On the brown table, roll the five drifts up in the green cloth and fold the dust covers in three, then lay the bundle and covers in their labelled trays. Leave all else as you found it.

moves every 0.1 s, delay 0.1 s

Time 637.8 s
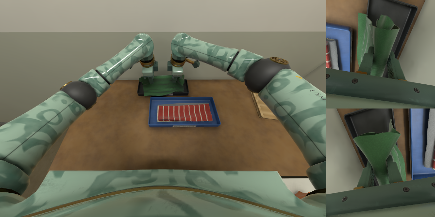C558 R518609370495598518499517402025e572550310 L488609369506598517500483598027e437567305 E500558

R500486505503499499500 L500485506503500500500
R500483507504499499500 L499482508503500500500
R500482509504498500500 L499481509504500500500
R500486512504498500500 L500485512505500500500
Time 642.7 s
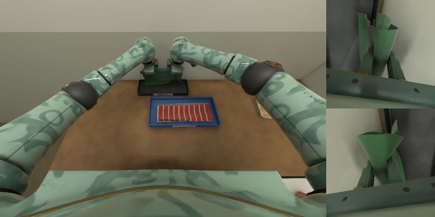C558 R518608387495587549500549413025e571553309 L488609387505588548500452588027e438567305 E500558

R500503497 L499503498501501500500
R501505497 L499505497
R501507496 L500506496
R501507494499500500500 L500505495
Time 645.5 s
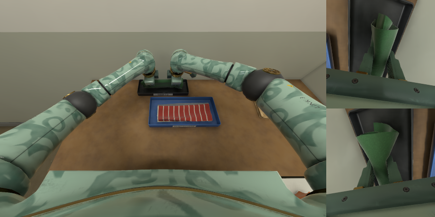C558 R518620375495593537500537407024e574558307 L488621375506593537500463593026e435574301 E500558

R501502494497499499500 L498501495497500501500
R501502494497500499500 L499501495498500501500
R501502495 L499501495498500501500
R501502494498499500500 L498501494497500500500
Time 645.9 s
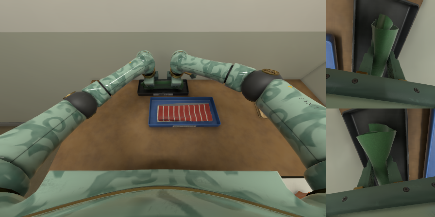C558 R518622373495594533500533406024e574558307 L488622373506594534500466594026e435574301 E500558

R501502494497499500500 L498502494497500500500
R501503495497500499500 L498502495497500501500
R501503496496500499500 L498503496497500501500
R501503496496499500500 L499503497496500500500
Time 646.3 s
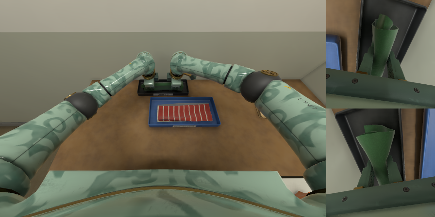C558 R518624371495595530500530405024e573559307 L488624371505595529500471596026e436575301 E500558

R501504496496499500500 L499503497495500500500
R501504498495500500500 L499503498495501501500
R501503499495500499500 L498504499496500501500
R501503500496499499500 L498504500496500500500
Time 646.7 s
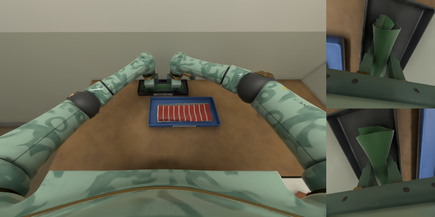C558 R518626370494597523500523403024e571560307 L488626370506597523500477597026e438574302 E500558

R501504500495499499500 L499504500495500500500
R501503501495500500500 L499503501495500501500
R501502502495500500500 L499502502495500501500
R501502501495499500500 L498502502495500500500
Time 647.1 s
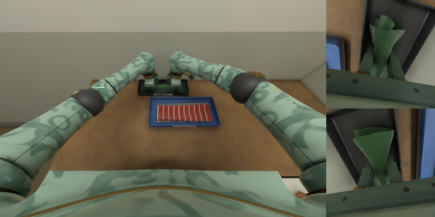C558 R518629371495599515500515401024e566560307 L488629371506599516500484599026e442572303 E500558

R501502502496499499500 L499503502495500500500
R501503502496500499500 L499503503495500501490
R501502501496500500500 L498501502497500501500
R501501500497499500500 L498501501498500500500
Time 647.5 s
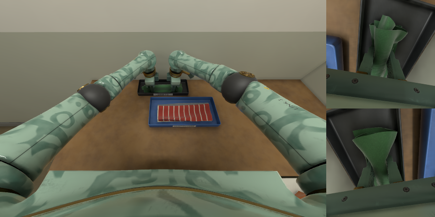C558 R518630372495600508500508400024e558560307 L488631372505600507500493600026e450568305 E500558

hold
hold
R500498500500500500500 L500498500500500500500
hold
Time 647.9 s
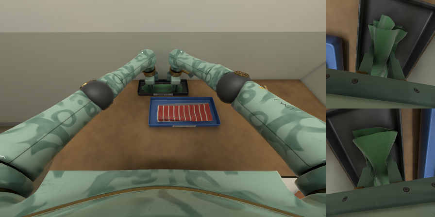C558 R518631372495600506500506400024e555560308 L488631372506600506500494600026e452566305 E500558

hold
R500499499
hold
R500498499500500500500 L500498499
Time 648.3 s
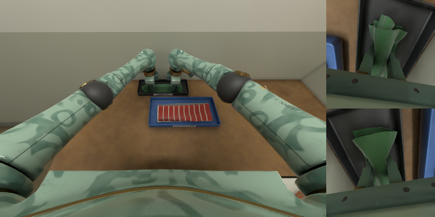C558 R518630372495600506500506400024e555559307 L488630372506600505500495600026e452566305 E500558

hold
hold
hold
R501500500500499500505 L499500500500500500504
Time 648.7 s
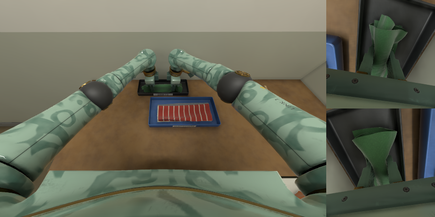C558 R518630372495600506500506400024e555559307 L488630372506600505500495600026e451566305 E500558

R501504501500499500510 L498502501500500501490
L498502502500500501497
R500500501499499499497 L499506501499499501511
hold
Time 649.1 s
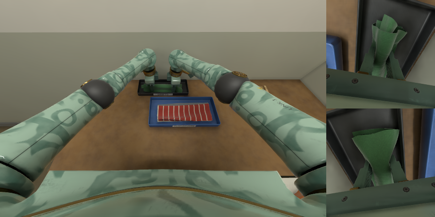C558 R518631373495600505501505400033e553560308 L487631373505600505500495600032e453565306 E500558

R500501501500500500506 L500500501500500500506
R500500501 L500499501
R499499501500500500507 L501499501501500500506
R500499501 L500499501
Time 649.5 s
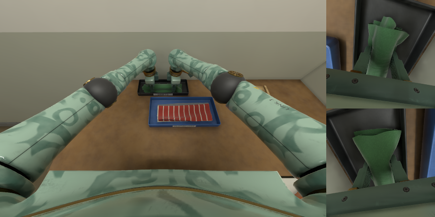C558 R518632373495600505501505400045e550559307 L487632373505600505500495600044e456563306 E500558

R500499501500500500506 L499499501500500500506
L500498501
R500498500 L501497500500500500503
R500495500501500500500 L501495500
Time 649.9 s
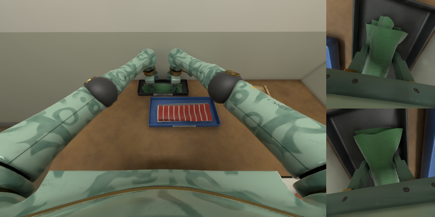C558 R518631374495600504501504400051e547558307 L487632374505600505500495600053e456563306 E500558

R500491500501500500503 L500492500501500500500
R500489500501500500500 L500489500
R500488499502500500500 L500487499501500500500
R500488499 L500487499502500500500
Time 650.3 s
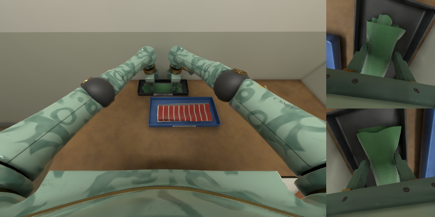C558 R518627374495600506501506400054e552558308 L487628374505600506500494600053e454563306 E500558

R500487499502500500506 L500487499502500500506
R500485498503500500500 L499486497503500500500
R500484496505500500506 L500484495505500500506
R500483494506500500500 L500483494506500500500
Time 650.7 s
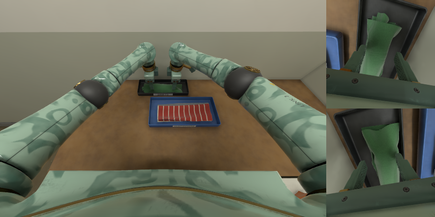C558 R518621373495599511501511401066e560557309 L487622373505599511500489599065e448566306 E500558

R500483494506500500500 L500483493506500500503
R500486495505500500500 L500486495505500500500
R500490496504500500500 L500491496504500500500
L500495498
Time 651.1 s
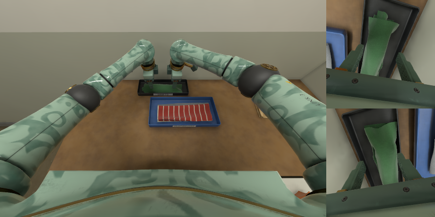C558 R518615371496598520501520402066e570555309 L487615371505598519499481598068e440569304 E500558

R500498499500500501503
hold
R500500499500500500500
R500500499
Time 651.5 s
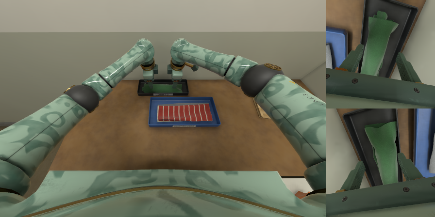C558 R518614371495598520501520402069e572555309 L487614371505598520500480598068e438569304 E500558

hold
hold
R502496498500500500503 L499496497500500500503
R504491495501500500511 L497491494501500500511
R507483491502500500500e518489500 L493484490502500500500
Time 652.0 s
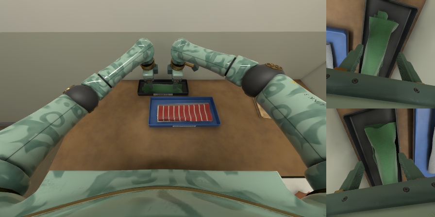C558 R518613370495598521501521402080e572554309 L487613370505598521500479598079e438569304 E500558

R509476486502500500512 L490477486502500500512
R513471482502501500500 L486472482503501500500
R517470478502501500504 L483470478503501500504
R521473475502500500500 L479473474
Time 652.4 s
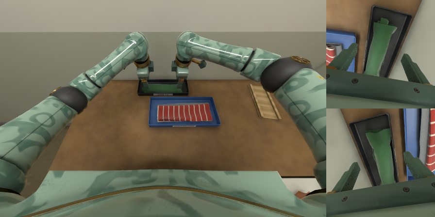C558 R523602364495597525500525403096e582549308 L482603364505597525500475597095e429570303 E500558

R525478473 L475477472500500500503
R528483471 L472482471
R529486470499500500505 L471486470
R530487470 L470488470
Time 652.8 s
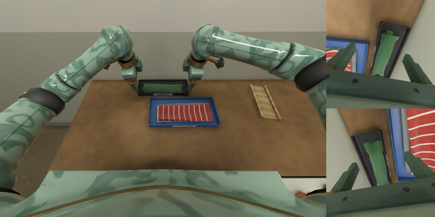C558 R535593352495596527500527404101e598543303 L471594351506596526500473596098e413567299 E500558

R530487470 L470488470499500501505
R530488470 L470488469
R529489470499500500504 L470488469
R529488469 L470488470
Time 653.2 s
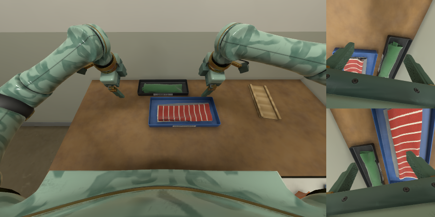C558 R548588339495596526500526404105e613539293 L458589338505596527500473596103e397562292 E500558

R530487469499500500503 L470488470499500500504
R531488470 L470488469
R530488471 L470488470
R526489473 L473489473
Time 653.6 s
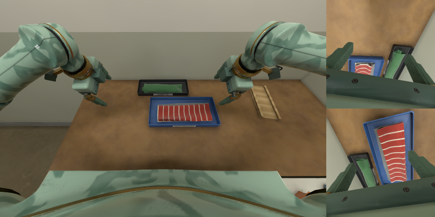C558 R561583325495596526500526404108e626536280 L444583325505596526501474596107e383556280 E500558

R522491477 L478491477500500500503e482490473
R516494484 L484494484
R510496491 L490496491
R504498496 L496498496
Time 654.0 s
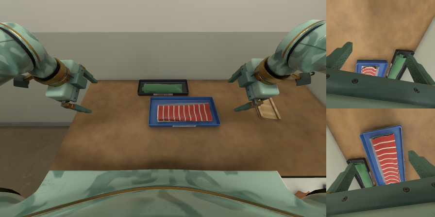C558 R570580317495596526500526403108e634534267 L436580317505596527501473596110e374551268 E500558

hold
hold
hold
hold
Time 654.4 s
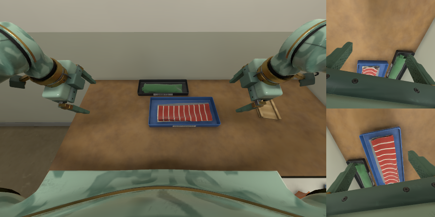C558 R570579316495597526500526403108e635534266 L435580316505596526501474596110e373550267 E500558

hold
hold
hold
hold
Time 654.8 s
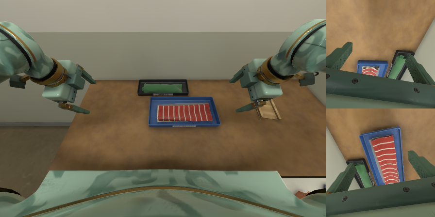C558 R570579316495597526500526403108e635534266 L435580316505596526501474596110e373550267 E500558

done
